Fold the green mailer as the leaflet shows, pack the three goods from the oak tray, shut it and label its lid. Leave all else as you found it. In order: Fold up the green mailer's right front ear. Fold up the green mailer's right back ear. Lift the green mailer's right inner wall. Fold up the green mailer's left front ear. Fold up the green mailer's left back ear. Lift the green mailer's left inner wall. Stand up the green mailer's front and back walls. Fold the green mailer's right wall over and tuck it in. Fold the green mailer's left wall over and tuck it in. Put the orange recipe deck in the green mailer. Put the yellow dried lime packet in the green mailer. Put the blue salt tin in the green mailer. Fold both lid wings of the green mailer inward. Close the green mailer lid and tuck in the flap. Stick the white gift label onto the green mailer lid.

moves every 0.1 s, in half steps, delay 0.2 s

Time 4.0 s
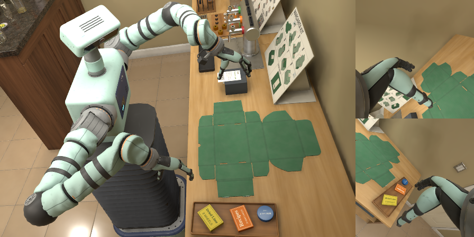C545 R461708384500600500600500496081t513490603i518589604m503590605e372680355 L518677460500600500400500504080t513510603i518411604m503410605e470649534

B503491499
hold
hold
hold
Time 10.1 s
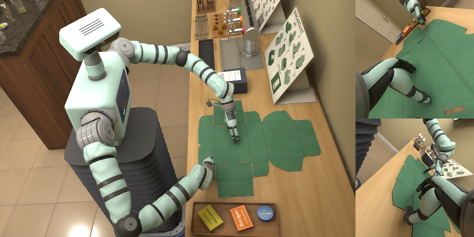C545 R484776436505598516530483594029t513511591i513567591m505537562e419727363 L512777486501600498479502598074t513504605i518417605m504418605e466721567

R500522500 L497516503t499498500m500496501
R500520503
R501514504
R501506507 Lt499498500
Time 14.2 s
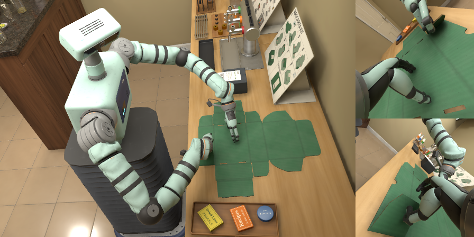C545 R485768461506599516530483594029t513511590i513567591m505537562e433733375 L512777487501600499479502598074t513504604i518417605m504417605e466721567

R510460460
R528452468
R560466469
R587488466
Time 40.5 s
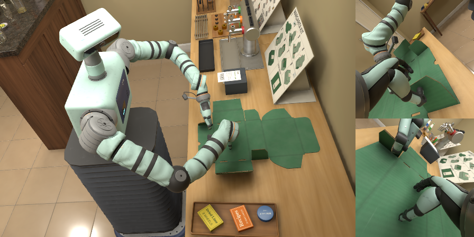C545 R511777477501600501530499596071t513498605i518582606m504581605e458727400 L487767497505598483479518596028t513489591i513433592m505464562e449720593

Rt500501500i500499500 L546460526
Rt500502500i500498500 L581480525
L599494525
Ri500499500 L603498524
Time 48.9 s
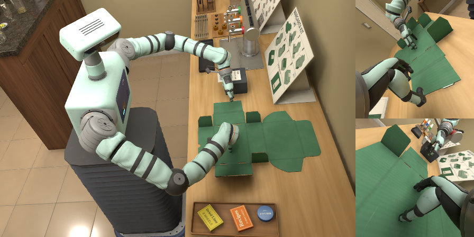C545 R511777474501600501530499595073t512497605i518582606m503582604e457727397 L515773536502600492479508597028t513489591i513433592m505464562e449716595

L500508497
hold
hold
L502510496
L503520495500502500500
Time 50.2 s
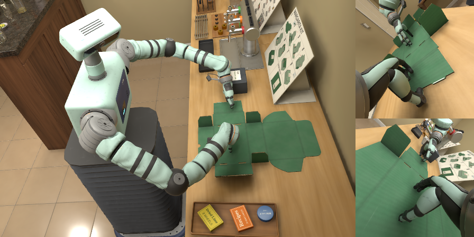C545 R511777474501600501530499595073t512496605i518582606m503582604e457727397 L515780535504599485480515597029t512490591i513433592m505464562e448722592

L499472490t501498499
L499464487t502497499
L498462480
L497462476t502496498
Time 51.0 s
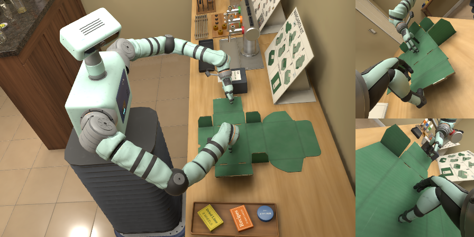C545 R511777474501600501530499595073t512496604i518581606m503581604e457727397 L515768531504599484480517597029t513490591i513433592m505464562e449717595

L497486454
L499494456t501499499e515498487
L499516472
L498534486t500502501
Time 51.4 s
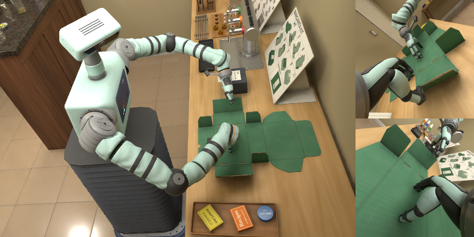C545 R511777473501600501530499595073t512496604i518582606m503582604e457727397 L514763521504599484480517597024t514485589i513433592m505464562e452715593

L499538493t500503501
L500530497
L499506493t499502500
L499480487501500502500t499502500
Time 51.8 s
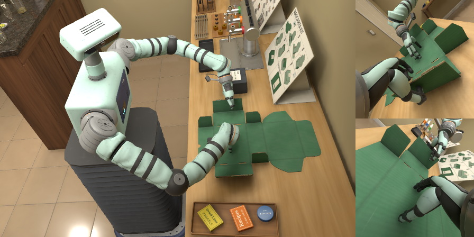C545 R511777473501600501530499595073t513496604i518582606m503581604e457727397 L514771520504599483480517596027t514488590i513433592m505464562e452719591

L498468480513500502500
L499466472525500504500
L498470464533500508500
L498474462535500509500
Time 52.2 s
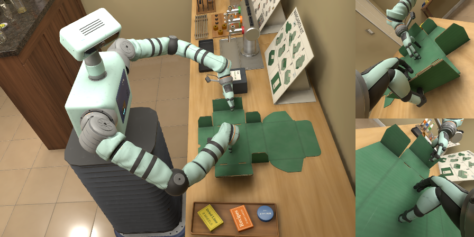C545 R511777473501600501530499595073t512496604i518582606m503581604e457727397 L514767517503599490480511597029t513490591i513433592m505464562e456714589

L500478460536498508500
L498482459538498507500
L497486457538500507500t500499500
L497490460533500508500
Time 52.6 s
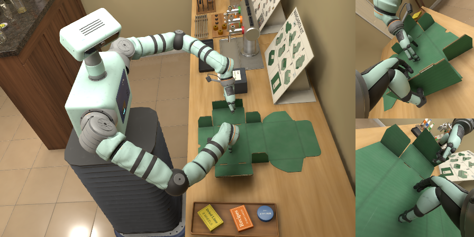C545 R511777473501600501530499595073t512496604i518582606m503581604e457727397 L513761509496598520479479596029t513490591i513433592m505464562e468704579

L499494474521500506500
Lt500498499
Lt500498499
L499498498
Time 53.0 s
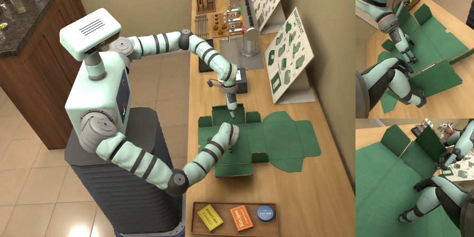C545 R511777473501600501530499596073t513496604i518582606m503582604e457727397 L513760504492593536480463591029t513490591i513433592m505463562e473700569

Lm500500501
hold
L501498502499500498500t501498499
L500490518486500496500
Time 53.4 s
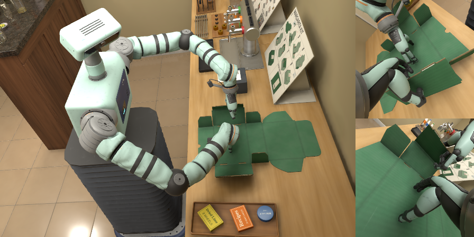C545 R511777473501600501530499595073t512496604i518582606m503582604e457727397 L513760504492593536480463591029t512489591i513433592m505463562e473700569

L502478538472500495500
L502468548468500494500
L501464547467500492500
L496464535467496492500t500501500
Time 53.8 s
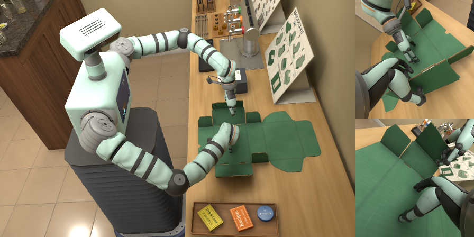C545 R511777473501600501530499596073t513496604i518582606m503582604e457727397 L513756511496598520479480596027t513487590i513433592m505463563e467701581

L490464525469490492500
L478472508473482494500
L468482494479476494500
L464492483482472495500
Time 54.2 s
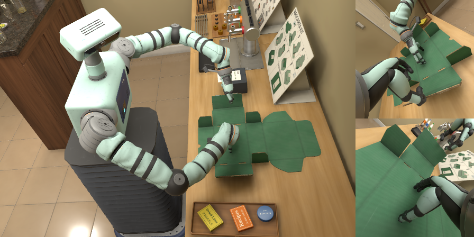C545 R511777473501600501530499595073t513496604i518582606m503582604e457727397 L512749516502600499474502596027t513488590i513433592m505463563e457702593

L462498475485468495500
L460508469489468496500
L461516465493468498500
L463520461497466500500
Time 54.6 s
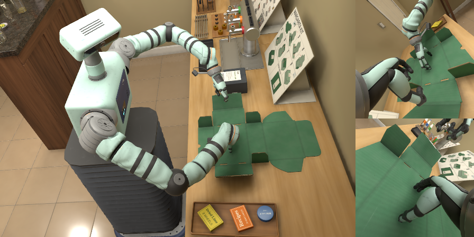C545 R511777473501600501530499595073t512496604i518582606m503582604e457727397 L503748510509599486450516585027t513488590i513433592m505463563e451704599

L464522459500464500500
L464524459500464500500
L464524459500464500500
L464526462500466500500
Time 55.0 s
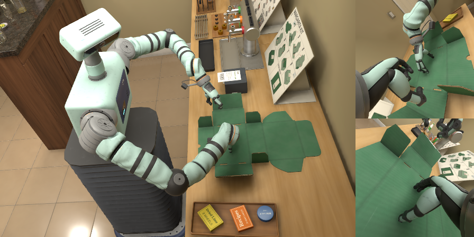C545 R511777473501600501530499595073t512496604i518582606m503582604e457727397 L495754502512599488430517569027t513488590i513433592m505463563e450716594

L463530464500466500500
L460538469500464500500
L455544476502466499500
L456548483502470499500
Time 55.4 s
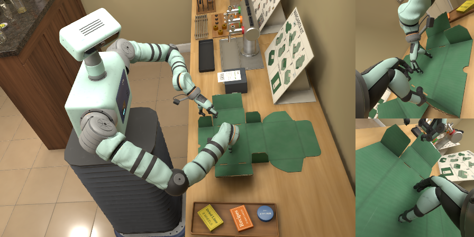C545 R511777473501600501530499595073t512496604i518582606m503582604e457727397 L486761494515599491414517548027t513488590i513433592m505463563e448733582

L463552488500474500500e458554465
L475552493500484500500e473532481
L489546496500494500500e485514495
L499526498
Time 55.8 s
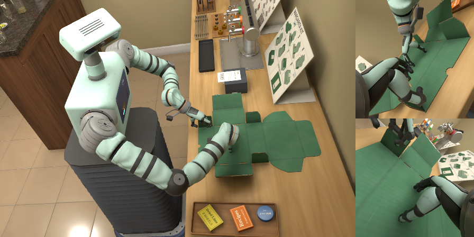C545 R511777473501600501530499595073t512496604i518582606m503582604e457727397 L479771492517598494407518532027t513488590i513433592m505463563e440745574

L500506500
hold
hold
L502510499
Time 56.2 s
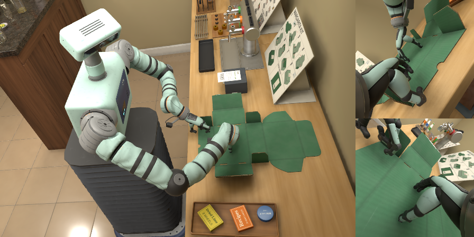C545 R511777473501600501530499595073t512496604i518582606m503582604e457727397 L478776491517598494406518530027t513488590i513433592m505463563e439746575

L503520497
L503520497
L504514499
L506506498
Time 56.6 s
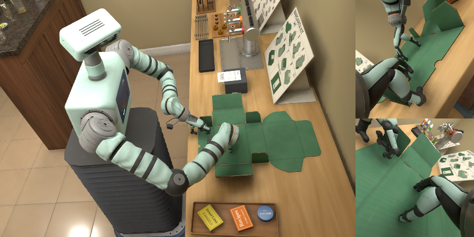C545 R511777473501600501530499595073t512496604i518582606m503582604e457727397 L479780491517598495406518530027t513488590i513433592m505463563e438746574

L509502498
L510500499t500501501
L511500501
L511492501t499500500
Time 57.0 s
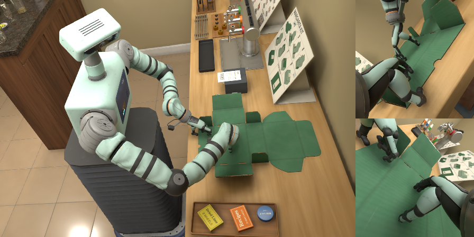C545 R511777473501600501530499595073t512496604i518582606m503582604e457727397 L480780491516598495406517531029t514489591i513433592m505463563e439746574

L510484499
L510474499
L513466499t497496499e516490497
L517462498t497496498e520488496
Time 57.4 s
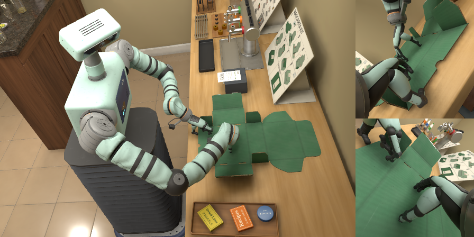C545 R511777473501600501530499595073t512496605i518582606m503582604e457727397 L481776491516598494406517530032t514492592i513433592m505463563e440745574

L520462498t498496498e519488494
L521462500t500499500e519490494
L523464499t501501500e520488493
L528468499e522486492
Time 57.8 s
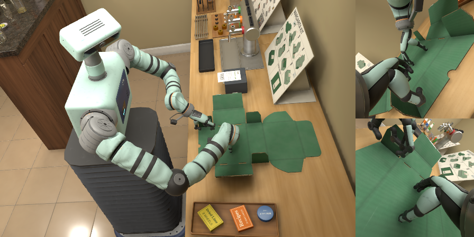C545 R511777473501600501530499595073t512496605i518582606m503582604e457727397 L486769491517598495406517530027t512488590i513433592m505463563e444743573

L533474498e523484493
L536480498e523484493
L536488498e522484494
L533498498
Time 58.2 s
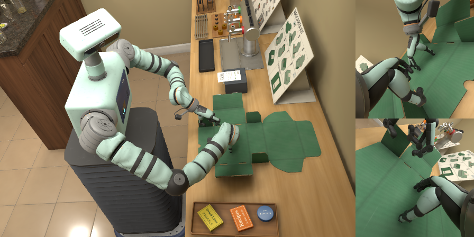C545 R511777473501600501530499595073t512496605i518582606m503582604e457727397 L492764490517598495406517530028t513489590i513433592m505463563e449740572

L526508499
L516508500
hold
L502500499
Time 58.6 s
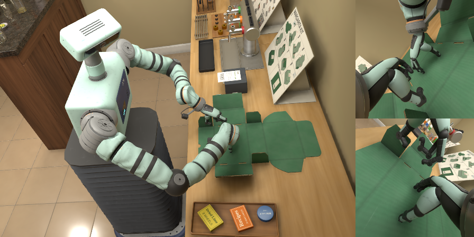C545 R511777473501600501530499595073t512496605i518582606m503582604e457727397 L498765490517598495406517530028t513489590i513433592m505463563e451738571

L500500500
hold
hold
L479504500
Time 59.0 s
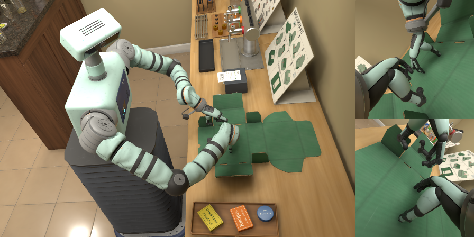C545 R511777473501600501530499595073t512496605i518582606m503582604e457727397 L498765490517598495406518530028t513489590i513433592m505463563e451738571

L459512502
L454520503
L454524503
L448516501e471518504
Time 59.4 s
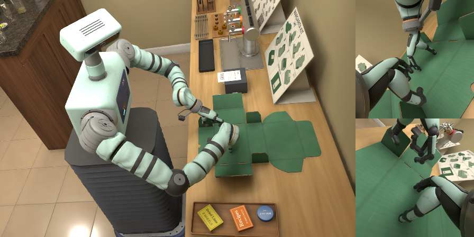C545 R511777473501600501530499595073t512496605i518582606m503582604e457727397 L490769491517598494406518530028t513489590i513433592m505463563e447741572

L445500501e476516503
L467470502501502502500e493504501
L500446503501506502500e515488502
L522448504500518500500
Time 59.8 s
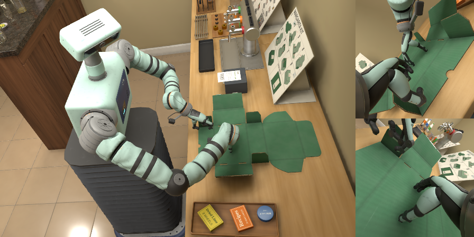C545 R511777473501600501530499595073t512496605i518582606m503582604e457727397 L481768491517598494407518531028t513489590i513433592m505463563e442744573

L533462508500530500500
L538470510500534500500
L536472508500534500500
L536474508500534500500
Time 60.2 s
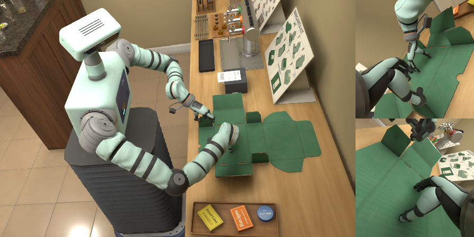C545 R511777473501600501530499595073t512496605i518582606m503582604e457727397 L488758493515598491416518551028t513489590i513433592m505463563e449734580

L536474508500534500500
L535476507500530500500
L529480506498526501500
L517488504
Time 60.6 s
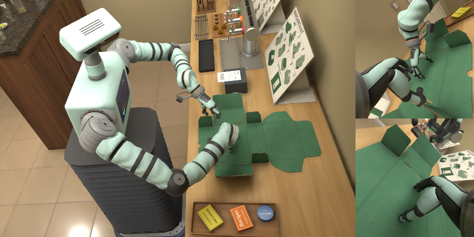C545 R511777473501600501530499595073t512496604i518582606m503582604e457727397 L496753494513598488431517570028t513489590i513433592m505463563e454721586

L506494500500504500500
hold
hold
L486510499500488500500
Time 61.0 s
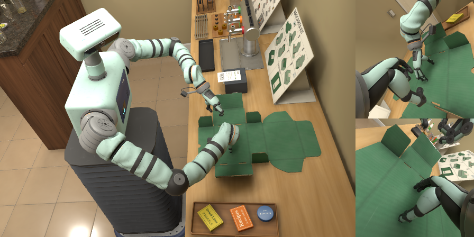C545 R511777473501600501530499595073t512496604i518582606m503582604e457727397 L497752494512598487434517573028t513489590i513433592m505463563e455718587

L470520497500474500500
L461526495500466500500
L458530494500464500500
L455538491500464500500
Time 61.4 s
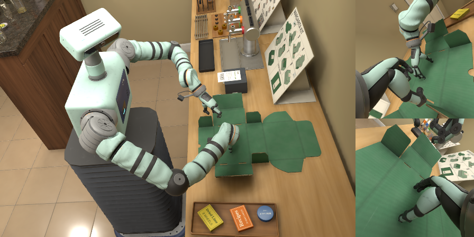C545 R511777473501600501530499595073t512496604i518582606m503582604e457727397 L491757494514598490421517558028t513489590i513433592m505463563e452726585

L454546490500464500500
L454552487502468499500e457568458
L457554487502472499500e457558460
L472552493500482500500
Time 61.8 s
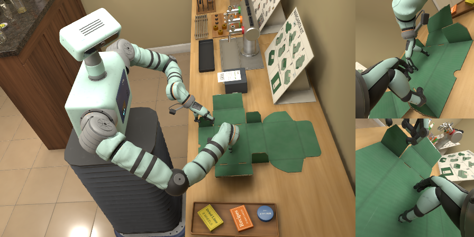C545 R511777473501600501530499595073t512496604i518582606m503582604e457727397 L482766492516598493409518539028t513489590i513433592m505463563e443741577

L489546496501492502500
L496528498
hold
L500500500
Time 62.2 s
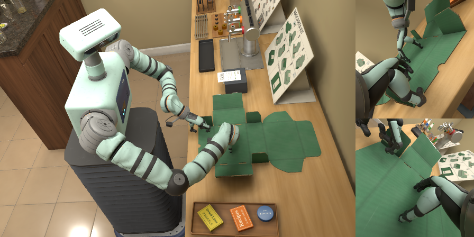C545 R511777473501600501530499595073t512496605i518582606m503582604e457727397 L478776491517599495406517530028t513489590i513433592m505463563e438747574

hold
L500500500
L503510500
L503520500
L503518500
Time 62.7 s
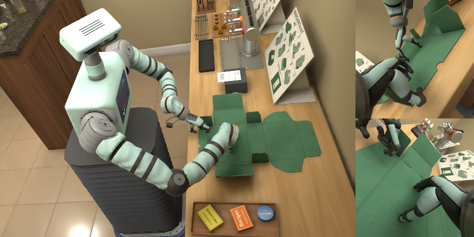C545 R511777473501600501530499595073t512496605i518582606m503582604e457727397 L479778491516599495406517531028t513489590i513433592m505463563e437747574

L504514499
L507506499
L508502501
L510502499
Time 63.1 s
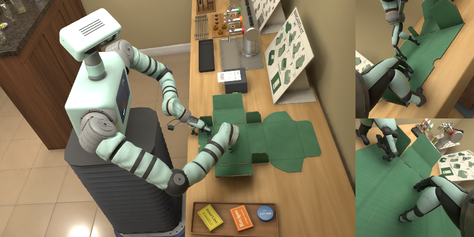C545 R511777473501600501530499595073t512496605i518582606m502582604e457727397 L480780491516599495406517531028t513489590i513433592m505463563e437747574

L510500499
L510492499e511492501
L510484499t500498500
L513474499
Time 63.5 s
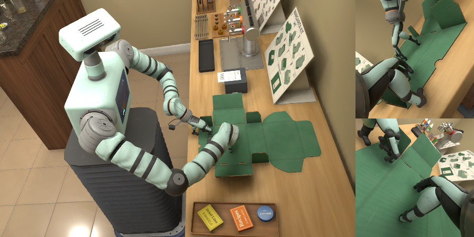C545 R511777473501600501530499595073t512496605i518582606m502582604e457727397 L480780491516599495406517531031t514491591i513433592m505463563e439746574

L514466498t499496499
L519462497t498495498
L521460497
L520464498t499499499
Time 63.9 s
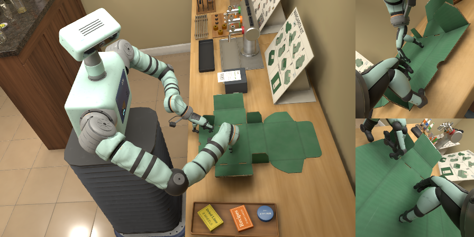C545 R511777473501600501530499595073t512496604i518582606m502582604e457727397 L483773491516599495406517531029t513489591i513433592m505463563e441745573

L523464499t500501500e524484497
L527468498
L531474496
L536480498
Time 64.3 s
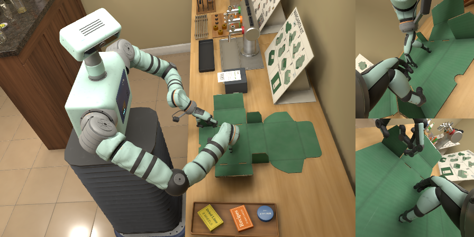C545 R511777473501600501530499595073t512496604i518582606m502582604e457727397 L489766491516599495406517531028t513489590i513433592m505463563e446742572

L536484498
L531496499
L526508499
L516508500
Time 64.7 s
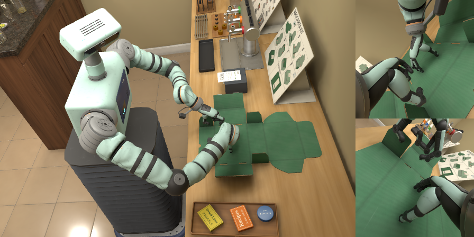C545 R511777473501600501530499595073t512496604i518582606m502582604e457727397 L497764490516599495406517531028t513489590i513433592m505463563e450739571

L504504499
hold
L500498500
hold
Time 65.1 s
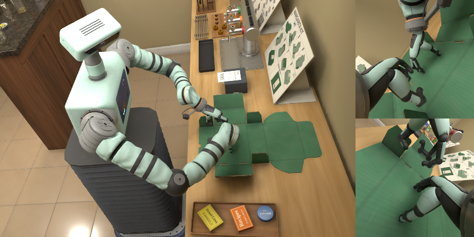C545 R511777473501600501530499595073t512496604i518582606m502582604e457727397 L498765490516599495406517531028t513489590i513433592m505463563e450739571

hold
L479504500
L459512502e481512509
L454520503
L454524503
L446518502
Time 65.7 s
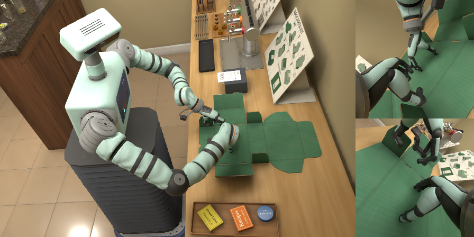C545 R511777473501600501530499595073t512496604i518582606m502582604e457727397 L493767490517598495406517531028t513489590i513433592m505463563e446741572

L445502503
L467470502500504500500e493504504
L497446503500508500500e521484506
L522450504500518500500
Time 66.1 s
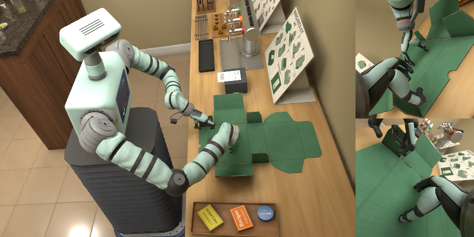C545 R511777473501600501530499595073t512496604i518582606m502582604e457727397 L482769491517598495407517531028t513489590i513433592m505463563e441745573

L535460507501530502500
L536468508501534502500
L536472508500534500500
L536474508498534501500
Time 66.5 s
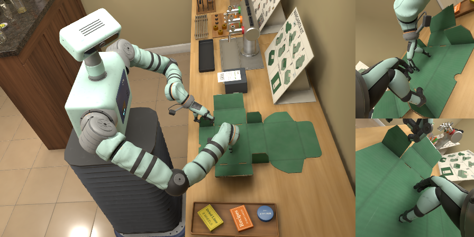C545 R511777473501600501530499595073t512496604i518582606m502582604e457727397 L487759492515599493413517546028t513489590i513433592m505463563e449734579

L536474508498534501500
L533476508499530498500
L529480506499526498500
L517488504
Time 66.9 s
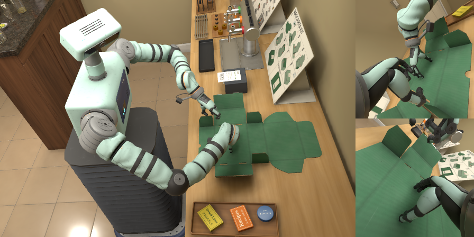C545 R511777473501600501530499595073t512496604i518582606m502582604e457727397 L495754494513599489428517567028t513489590i513433592m505463563e454722586

L506494500500504500500
hold
hold
hold
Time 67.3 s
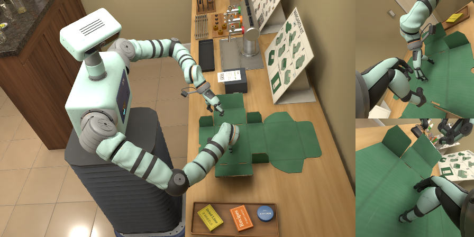C545 R511777473501600501530499595073t512496604i518582606m502582604e457727397 L498752494512598487434518573028t513489590i513433592m505463563e455719587

hold
Lt500500501i500499501
L500498500t501503506i500494507m500500509
Lt503510512i502486513m499489528
Lt499517511i503485510m498463539
Lt500517506i504489505m499451531
Lt501511501i503495501m500464513
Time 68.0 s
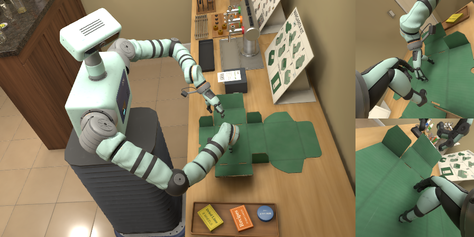C545 R511777473501600501530499595073t512496604i518582606m502582604e457727397 L498752495512598487434518573051t514499602i514418604m504452592e455719587

Lt500504500i502496500m500481501
Lt499502500m500490500
Lm500494500
Lt499501500
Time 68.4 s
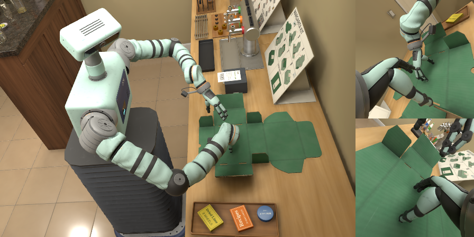C545 R511777473501600501530499595073t512496604i518582606m502582604e457727397 L498752495512598487434518573080t513510603i517413605m504412606e455719587

Lt500498500i500501500
L493498504503508500500t500490502i500506501m500506500
L483498507506522498500t500487501i500511500m500511500
L475498511509530495500t500486501m500512500
L472498514510532496500t500489500i501505499m500511500
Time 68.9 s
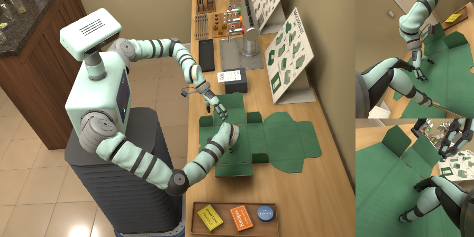C545 R511777473501600501530499595073t512496604i518582606m502582604e457727397 L497752495512599488438517577075t513505604i517419607m504414605e455717589

L472498514510534496500t500490500i501507499m500512500
L472498514510536496500t500489500i500511500m500512500
L472498514510534496500i500511500m500511500
L472498514510534496500t500497500i500505500m500505500
